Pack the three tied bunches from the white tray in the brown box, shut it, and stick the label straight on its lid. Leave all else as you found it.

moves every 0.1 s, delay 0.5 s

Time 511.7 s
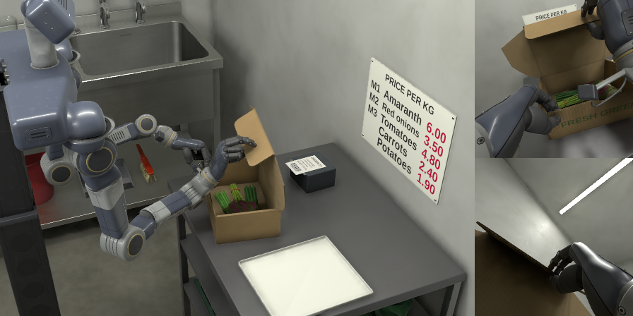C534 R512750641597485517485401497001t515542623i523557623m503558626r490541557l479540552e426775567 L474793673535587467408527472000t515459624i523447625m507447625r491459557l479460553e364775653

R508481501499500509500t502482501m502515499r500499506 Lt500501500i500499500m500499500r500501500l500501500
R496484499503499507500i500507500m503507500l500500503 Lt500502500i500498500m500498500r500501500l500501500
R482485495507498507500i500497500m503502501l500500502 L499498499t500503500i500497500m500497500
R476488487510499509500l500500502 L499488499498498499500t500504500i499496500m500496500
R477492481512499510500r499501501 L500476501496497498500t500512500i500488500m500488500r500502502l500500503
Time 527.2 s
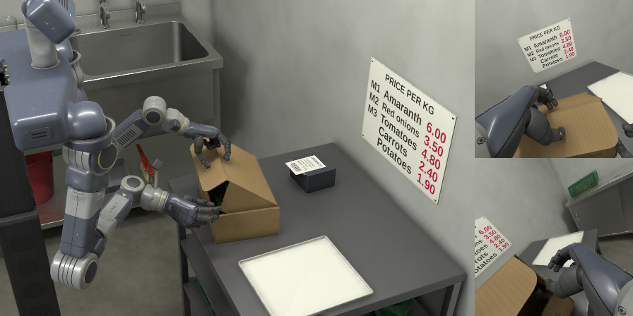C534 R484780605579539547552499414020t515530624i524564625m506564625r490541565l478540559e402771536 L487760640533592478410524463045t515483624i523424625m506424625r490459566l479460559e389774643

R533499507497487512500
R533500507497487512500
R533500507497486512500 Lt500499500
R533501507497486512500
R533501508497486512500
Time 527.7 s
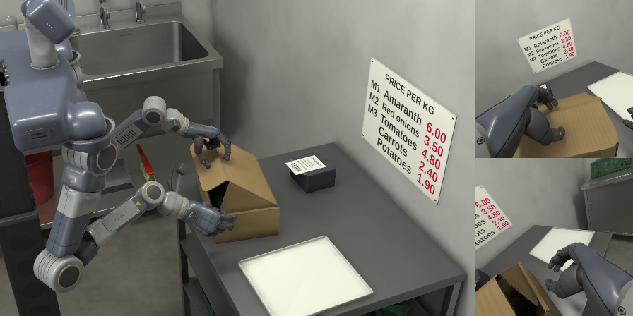C534 R496780598554557561570509430020t515530624i524564625m506564625r490541566l478540559e394766531 L487760640533592478410524463044t515483624i523424625m506424625r490459566l479460559e389774643

R533501509496486512500
R533501512496486512500
R533501515497486511500
R532503520497486511500
R531505525497487511500 Lt500498500
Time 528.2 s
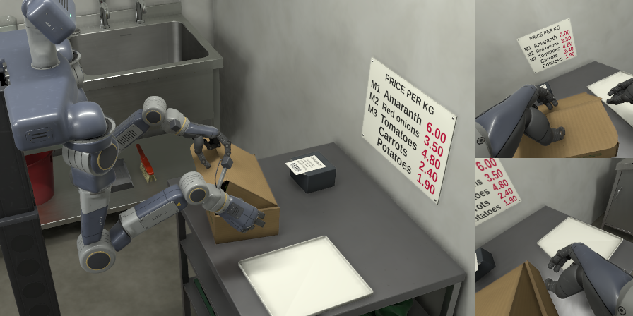C534 R514781602523569569582524448020t515530624i524564625m506564625r490541566l478540559e410776559 L487760640533592478410524463045t515483624i523424625m506424625r490459566l479460559e389774643

R529507533497488511500
R526510541497488510500
R519511545497490508500
R510511543497492507500
R498511536498495504500
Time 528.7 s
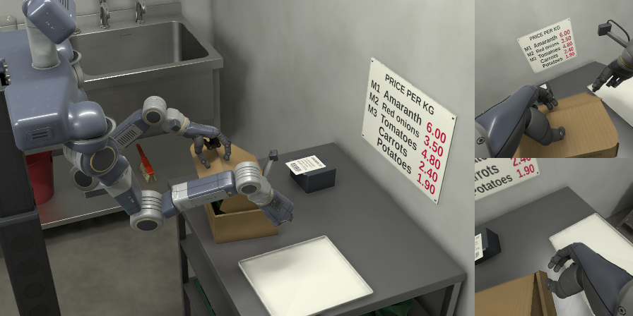C534 R532784611487574566586542470020t515530624i524564625m506564625r490541566l478540559e440767587 L487760640533592478410524463045t515483624i523424625m506424625r490459566l479460559e389774643

R488510529500498502500
R481508524
R481506519 L499500500500500498500t500498500
R488503510 L498504502502500492500
L496507503504500486500
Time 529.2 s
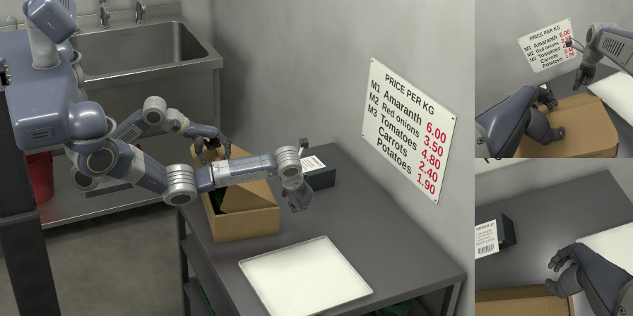C534 R541789632461572557582556485020t515530624i524564625m506564625r490541566l478540559e462751595 L487760640533592478410524463045t515483624i523424625m506424625r490459566l479460559e389774643

R499500500 L497509502504500482500
L498510500504500481500
L499510500504500481500t498499499
L500510499504500481500
L500512499504500482500t497499499
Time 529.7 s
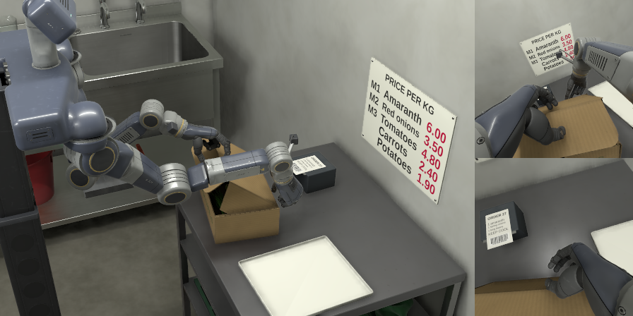C534 R534792642460572557581556486020t515530624i524564625m506564625r490541566l478540559e457752598 L487761640541589480412531463044t516482625i523424625m506424625r490459566l479460559e385775646

L499513498504500482500t497500500
L499514498504500483500
L500515498504501484500t497500501e494496514
L499516498503501487500e499497514
L497518497502501490500
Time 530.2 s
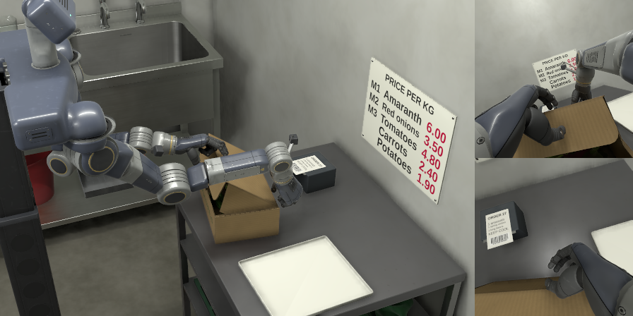C534 R534793642460572557581557486020t515530624i524564625m506564625r490541566l478540559e457752598 L487765641569571486429562466043t516482624i523424625m506424625r490459566l479460559e367775665

L495519498501500494500t499500500
L494518498500500499500
Rt499498500 L495514498
Rt498497501 L498508499500500501500
Lt500499500m500503500
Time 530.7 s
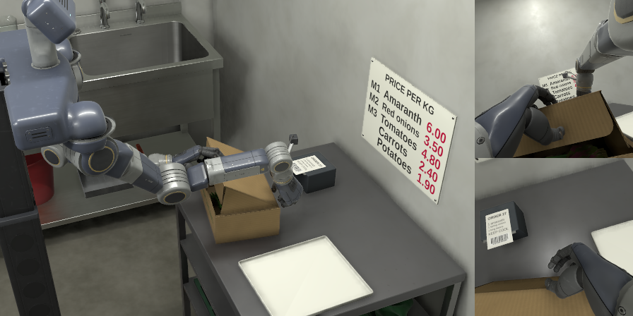C534 R534793642460572557581556486019t516530624i524564625m506564625r490541566l478540559e457752598 L487772640586551489449581471045t514483624i523424625m506423625r490459566l479460559e361773675

Lt501498500r500501500
Lm500504500
Rt498496500 L499502499499500503500t501503500i500496500m500499500
Rt497496500 L495503498498500507500t501503500
L493504498498500510500t501503500m499498500
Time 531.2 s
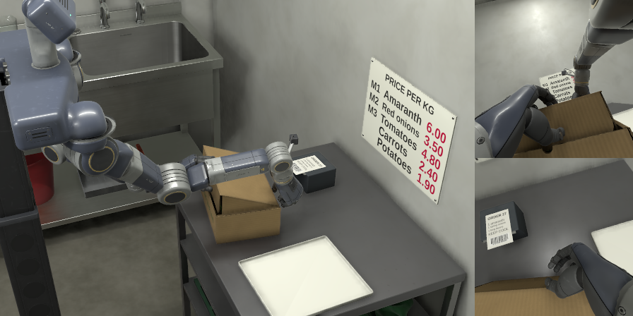C534 R534792642460572557581557486018t516531624i524564625m506564625r490541566l478540559e457752598 L484778640587549490450582472047t513484624i523424625m506421625r490460566l479460559e360772678

Rt497496501 L491504498498500511500t501502500r500499500
L490506497497500511500t501501500
L490510497497500512500m499504499
R502495501500500498500 L491514498498500512500
R509487504500499495500 L493516498498500509500m500506499
R513482507500497492500t501500499i500501500 L495517499499500505500m500506499
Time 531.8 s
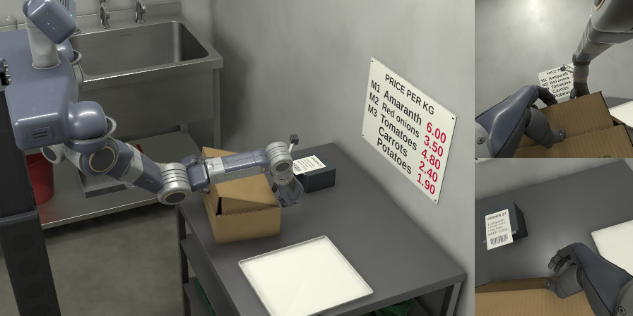C534 R535793642460572557581557486019t515530624i524564625m506564625r490541566l478540559e457752598 L483779639582556488443576470053t514487624i523420625m507417626r490460566l479460559e358772678

R510483511499495488500t502502499 L497515499499500503500m500507499
R504487514499494485500m500501500 L498511499499500502500
R498492515500493484500t501501500i500501500 L498508499m500506499
R494494514500493484500t500499500i500501500m500502500 L498506500
R493495514500493484500t500499500i500501500e481513501 L499505500
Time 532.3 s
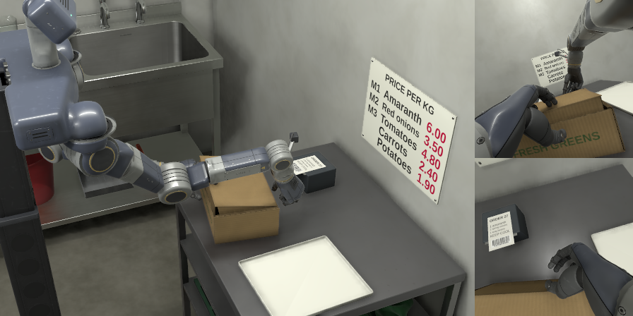C534 R536790643462573557583554486022t513527625i524564625m506564625r490541566l478540559e458751598 L478786638569571485429562467055t515488624i523420625m506416626r490460566l479460559e357771678

R494496514500493484500i500501500e482512500 L499497500
R494496514500493484500i500501500e483512496 L498483500
R494496514500494484500t500499500i500502500m500501500 L502470505500500501500m500501500
R493496514500494484500i500501500 L511467514500499503500m500497501
R493496514500493484500t500498500i500501500m500502500 L521472523500498505500m500496501
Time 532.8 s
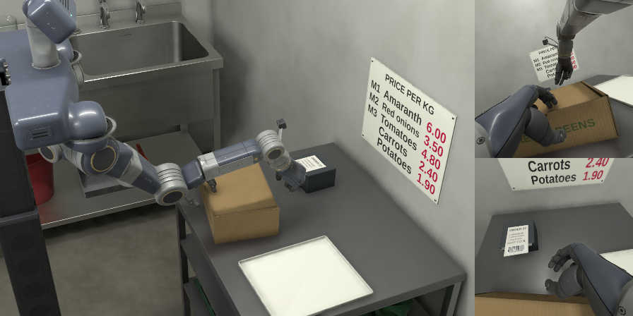C534 R539785650477582552595530496022t515528624i524565625m506565625r490541566l478540559e453754599 L477792638566573485427559466053t515488624i523420625m506420625r490460566l479460559e357771679

R493496514500493484500i500501500 L531482531500498507500
R494496513501493484500 L537491536500498509500t500499500
R494496514501493484500i500501500 L538495537500498509500
R494497513500494484500t501499500i500501500m500501500 L534495539499499508500m500501500
R493497513500494484500i500501500 L527496544497501507500t500494499i500503500m500503499r500500499l500500499e553495455
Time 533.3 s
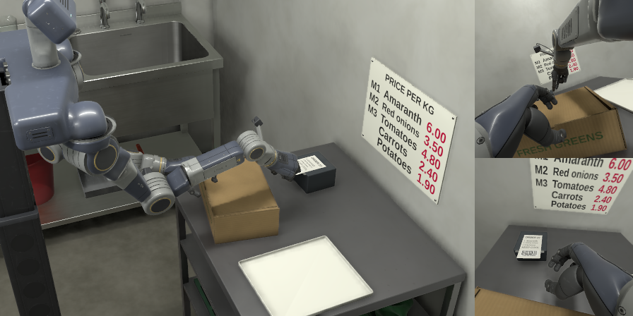C534 R537783658496587550600499509025t515527624i524567625m506567625r490541566l478540559e444761598 L479782641565575485426558466052t515488624i523420625m506422625r490460566l479460559e357772677

R493496514500493484500t500498500i500502500m500502500 L516497549495503505500t500497500m500503500r499500500l500501500
R493497514500493484500i500501500 L502499552493506502500t500490500i500510500m500510500
R494498512500494485500i500501500 L493500550492507500500t500489500i500511500m500511500r500500501
R495498510500495488500 L490500540493506498500t499489500i500511500m500512500
R497498507500496492500 L491500527495504498500t500490500i500510500m500510500
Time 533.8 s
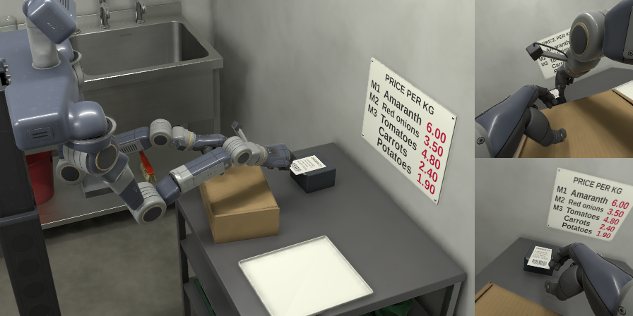C534 R534781666516585550593469522028t515525624i524568625m506568625r490541566l478540559e438766593 L498777661553584486419545463053t515487624i523420625m506420625r490460566l479460559e377776653

R498499502 L495500511t500498500i500504500m500505500
R499499499500500499500 Lt500497500i500504500m500504500
L499499498i500501500m500501500
Lt500493498i500503499m500503499r500500498l500499499
Lt500499500i501500500m500501500r500500499l500499500
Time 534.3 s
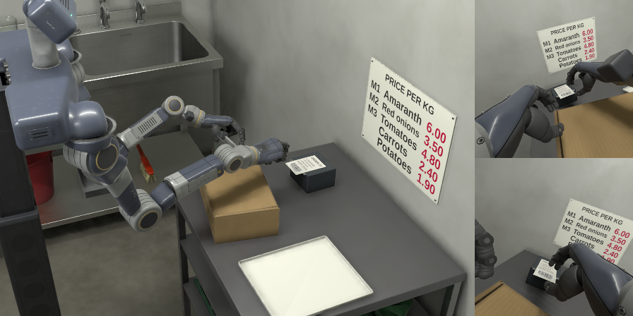C534 R532779673533578553577445532032t515524624i524570625m506570625r490541566l478540559e435768589 L499776687547583470414537465028t515475624i523432625m506432625r490460566l479461560e397773649

Lt500495499i500503500m500503499r500500499l500500499
Lt500501501i500500501m500499501r500500501l500500501
Lt500498500i499501500m500501500l501500500
Lt500502501i500499501m500498501
Li500499500m500499500
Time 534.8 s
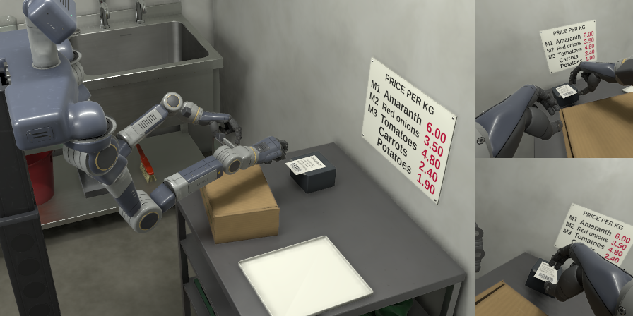C534 R532779674535577553575442534032t515524624i524570625m506570625r490541566l478540559e435769589 L498776690547582468413537466016t515469624i523438625m506439625r490460566l479461559e398772650

hold
R500500500
R506508503
R514518507
R521526510
R524530513
R523526512
R520518509
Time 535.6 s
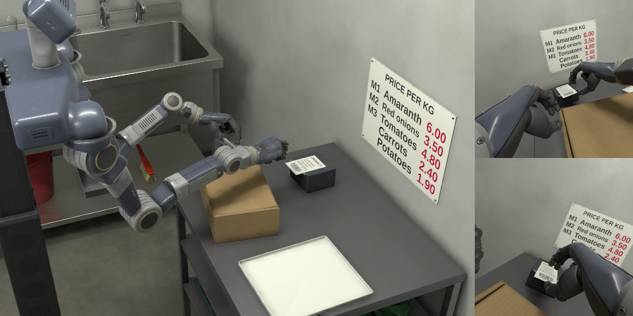C534 R533780674535577553575443534032t515524624i524570625m506570625r490541566l478540559e435768589 L498776690547582468413537466014t515468625i523438625m506439625r490460566l479461559e398772650

R518509507
R516502505t500503500i500497500m500497500
R510497502t500504500i500495500m500496500
R503494500t500504500i500495500m500496500
R498493499t500504500i500495500m500495500
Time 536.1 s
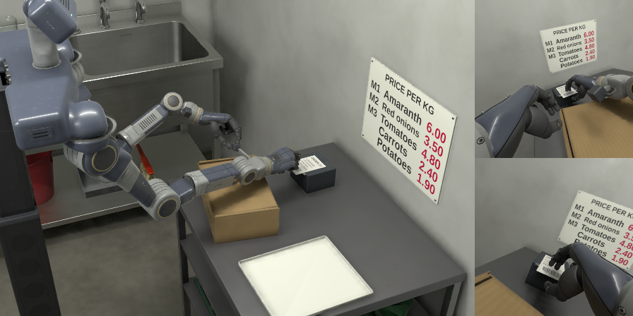C534 R545794681535577553575443534032t515524624i524570625m506570625r490541566l478540559e448762593 L498777690547582468413537466014t515468625i523438625m506439625r490460566l479461559e398772650

R498493499t500503500i500495500m500496500
R498494500t500503500i500495500m500496500
R499494500t500503500i500495500m500495500
R498496499t500503500i500495500
R498497499t500504500i500495500m500495500
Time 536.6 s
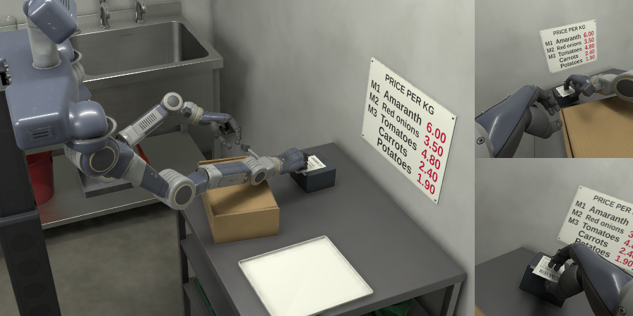C534 R551794683535577553575443533024t515527624i524565625m506567625r490541566l478540559e458754594 L498777690547582468413537466014t515468625i523438625m506439625r490460566l479461559e398772650

Rt500504500i500494500m500495500
Rt500504500i500494500m500495500
Rt500504500i500495500m500495500
Rt500504500m500495500
Rt500504500
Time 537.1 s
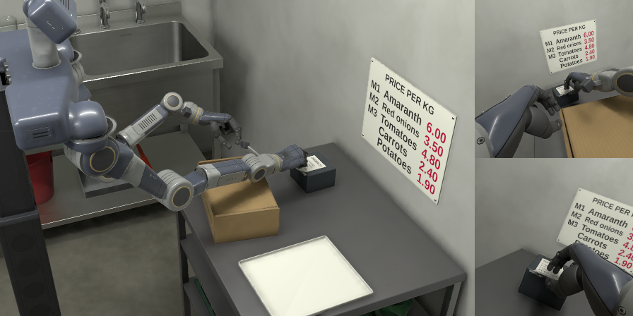C534 R551792683535577553575443534012t515532624i524558626m506560625r490541566l478540559e457755594 L498777690547582468413537466014t515468625i523438625m506439625r490460566l479461559e398772650

R499498499t500504500m500499500
R501494500t500505500
R503488501t500503499i499497499m500497499
R505482502t500507497i498494498m500495497r500500499l501500499
R506478503t501511495i498491496m500493496r500500497l501500497
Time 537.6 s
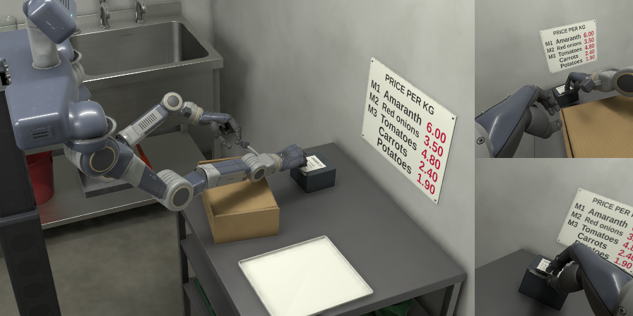C534 R551792683535577553575443534000t515537624i524551626m506553626r490541566l478540559e457755594 L498776690547582468413537466014t515468625i523438625m506439625r490460566l479461559e398772650

R507476503t501513495
R507475503i498493497m499495498r500500497
R506472502i498494498r500500497l500500498
R503468502l500500498
R498466499r499500497l500501498
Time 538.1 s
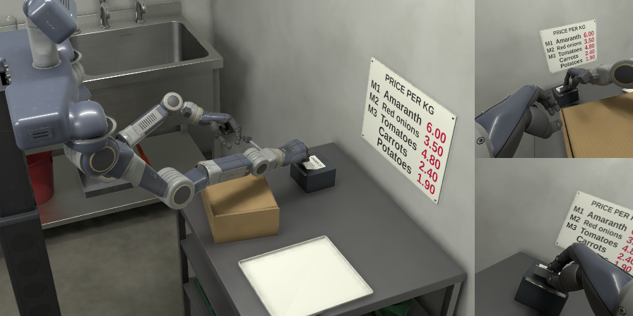C534 R553786684535577553575443534000t515538624i524551626m506551625r490541565l479540559e457754595 L498777690547582468413537466014t515468625i523438625m506439625r490460566l479461559e398772650

R491466495501501499500
R477477486501502497500t502513496r500501497l500501498
R463489478502504495500
R456496473502505494500
R454499471502505494500r500501498l500501498
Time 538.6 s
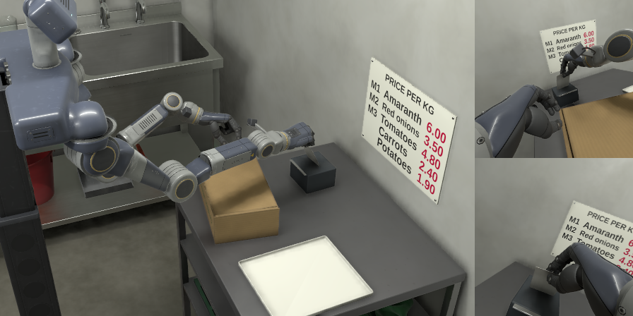C534 R556771685535577553575443534000t515539624i524549625m506551625r491541561l479540555e459750598 L498777690547582468413537466014t515468625i523438625m506439625r490460566l479461559e398772650

R454500471502505494500
R455501471502505494500 L500500498
R455501471502505494500 L501500492500501500500
R454501472502505493500 L502499484
R453501472502505493500 L503499478
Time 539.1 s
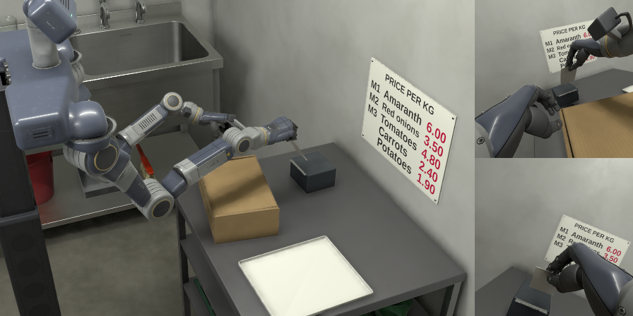C534 R540762675544572553572436527000t515539624i524549625m506551625r490541557l478541553e443763594 L498776690547582468413537466014t515468625i523438625m506439625r490460566l479461559e398772650

R455500473502505494500 L504499475501501500500
R462500477502504495500 L504499477
R470501482501503496500 L504500481e496500495
R482501491 L502500488
R493501498
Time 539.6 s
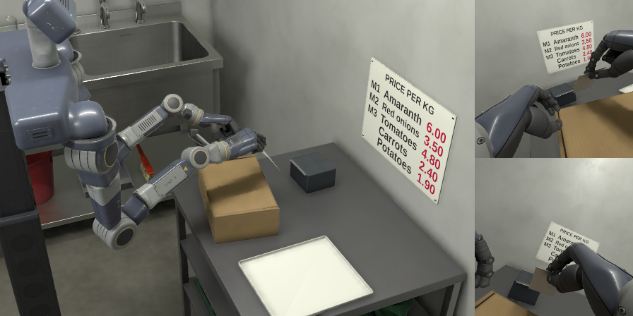C534 R516762659558564550566427518000t515539624i524549625m506551625r490542556l478542551e419774578 L499776685547582467413536467014t515468625i523438625m506439625r490460566l479461559e397773649

R498501501500500500500 L499500500
hold
hold
hold
hold
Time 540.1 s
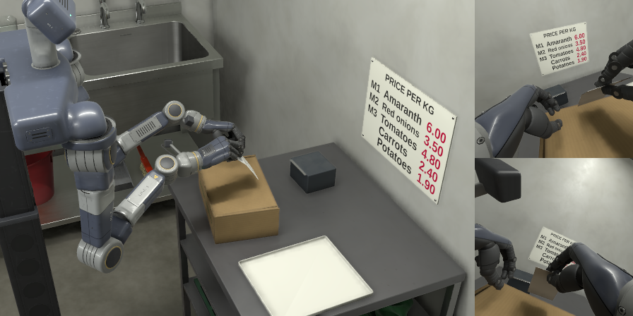C534 R501761649566558548561422512000t515539624i524549625m506551625r490542556l478542551e413776557 L501776676547582468413537468014t515468625i523438625m506439625r490460566l479461559e393773647

R495510499502502500500
R492519498503504501500
R493519498502503500500
R494516499501501500500 L500500498
R491515498 L504501489
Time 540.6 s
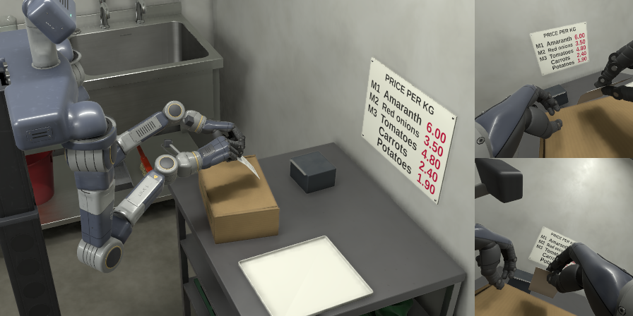C534 R501762650566559548561422512000t515539624i524549625m506551625r490542556l478542551e413776557 L501777676547582467413537468014t515468625i523438625m506439625r490460566l479461559e393773647

R488515497 L509503480
R487516497 L512505475
R488517497 L514505473
R489518498 L513506475
R491517499 L510507479
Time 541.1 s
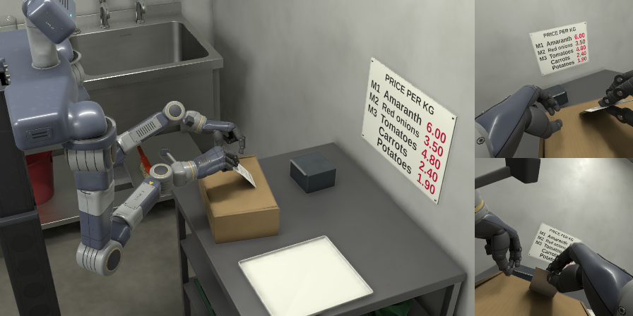C534 R498770649567557547562422507000t515539624i524549625m506551625r490542556l478542551e413776553 L501777675547582468413537468014t515468625i523438625m506439625r490460566l479461559e393773647

R493516499 L506509486
R494515499 L502510494
R496509499 L500511498
Rt501510497i498495498m500496498r499501500 L499510499
R500498500t500503499i499498499m500499499r500501500 L500507499
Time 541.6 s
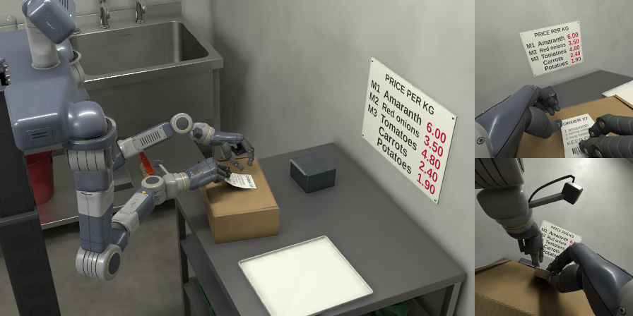C534 R492780648567557547562422507000t515539624i524549625m506551625r490542556l478542551e414775548 L509780662546582467413537468014t515468625i523438625m506439625r490460566l479461559e393773645

R501497500t500499500i500501500m500501500r500499500 L501504500
R501496500t500498500i500502500m500502500r500499500 L503503501t498502500
R502496500t500497500i500504500m500504500 L506503501t498503500
R502496500t501496499i500505500m500505500 L507502501t497503500
R500497499t501493499i501512501m500508500r500500503l500498504 L506502501t497504501
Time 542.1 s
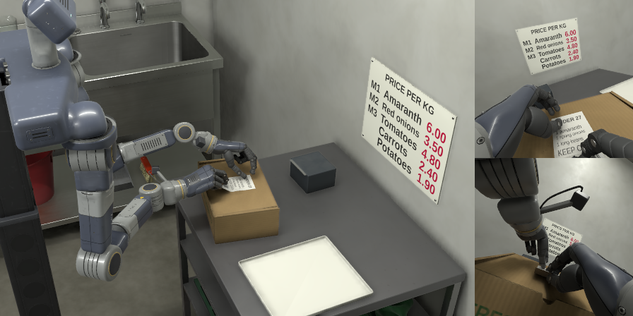C534 R490785647567558547562422507000t515539624i524549625m506551625r490542556l478542551e414775547 L510785659547582467413537468013t516466624i523438625m506439625r490460566l479461559e392773645

R494498499t501494499i500508500r500499503l500499503 L504502501t496504501
R488499498t500496499r500499507l501498506e506499493 L503503501e506498496
R483499497501500500500l501500503 L501503501
R481498497t501501500l500500503 Lt496503501
R482499497r500500502l500500502 Lt496504501
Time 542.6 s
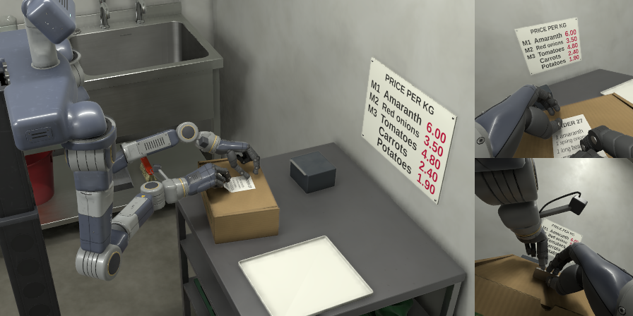C534 R491784648567557547562422507007t515533625i524554625m506556625r490542556l478542551e414775548 L513785659547582467413537468013t517466624i523438625m506439625r490460566l479461559e394773644

R485501497t501501500r500500502 Lt496505501
R491501499t501501500r500500502
Rt501502500r500500502l500500501 Lt495505501
Lt495505501
Lt495506501
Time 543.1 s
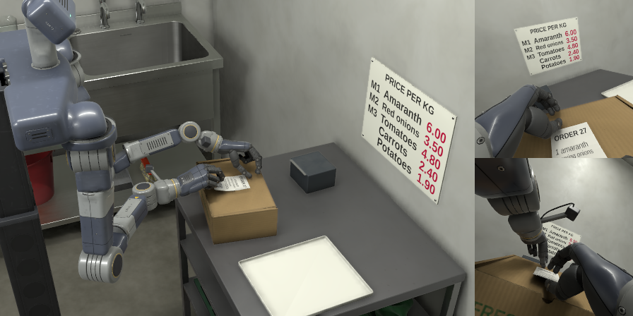C534 R485783646567557547562422506018t515528624i524561625m506561625r490540563l478540557e416774544 L514785659547582467413537468013t516466624i523438625m506439625r490460566l479461559e397772643

Rl501499501
hold
Rt500500501
Lt495506501
L498500500500501500500
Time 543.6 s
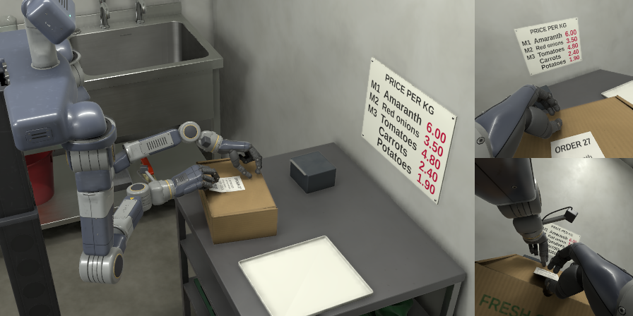C534 R482784646567557547562422506016t516530624i524561625m506561625r490540566l478540559e417774542 L514785659547582467413537468013t516467624i523438625m506439625r490460566l479461559e397772643

Rt500501500 L495495499500502500500t495507501
R502499501 L491492498
R506499501500501500500 L486493497t499503501
R509499502t500499500 L487496497t503497500
R511500503499501500500 L493498499t504495499
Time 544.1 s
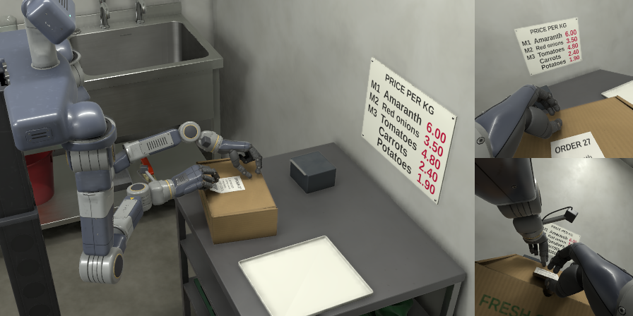C534 R482784646567557547562422506016t515530625i524561625m506561625r490540566l479539560e417774543 L514785659547582467413537468013t515467624i523438625m506439625r490460566l479461559e397772643

R513501503499502500500t499495501
R513502503t498494501
R509502502500501500500t498492501
Rt498492502
Rt498492501m501498499
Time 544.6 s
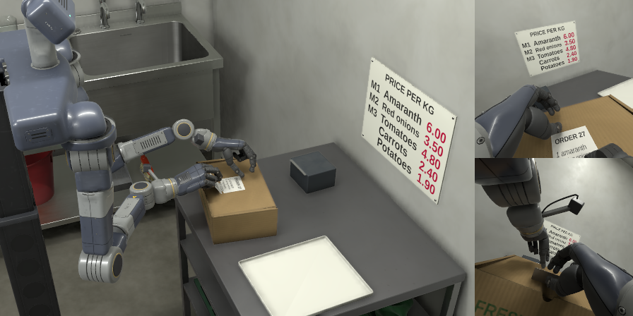C534 R484783646567557547562422506012t516534624i524561625m506561625r490540566l479539560e416774544 L509782658546582466412537469019t511472625i523438625m506439625r490460566l479461559e393773644

Rt499498501m501499500
Rm501500500
Rt499499501
R498500499
R494500498m499500500 L492500499
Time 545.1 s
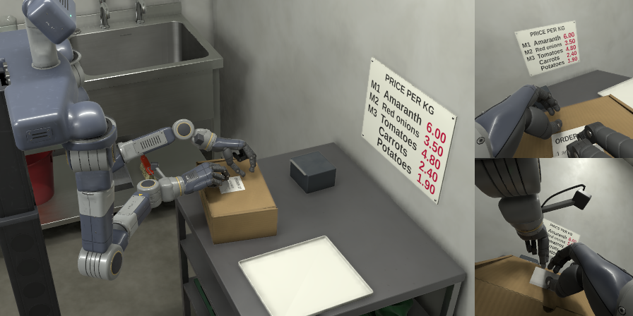C534 R489783648568557545562422505013t516533624i524561625m506561625r490540566l479539560e415775548 L509782658546582466412537469015t515468624i523438625m506439625r490460566l479461559e392773644

R488499498t500501500 L485501499500499500500
R485499497 L482503499500498500500
R486498497 L484504499500498500500
R487499497 L489507499
R487499497 L494509499
